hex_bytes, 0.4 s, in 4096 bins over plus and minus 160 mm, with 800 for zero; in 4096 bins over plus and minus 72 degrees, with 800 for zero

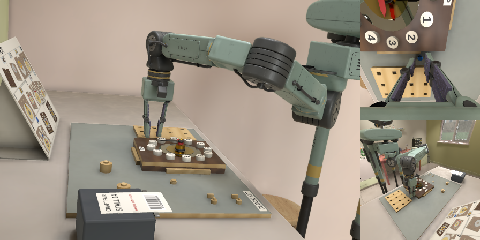R -39 330 1204, 0 100 0, -98 0 -20, 22. Base. Camera 383, 3 24 97, 99 -11 0

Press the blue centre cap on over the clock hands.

8028008ED800800800D0E800800800
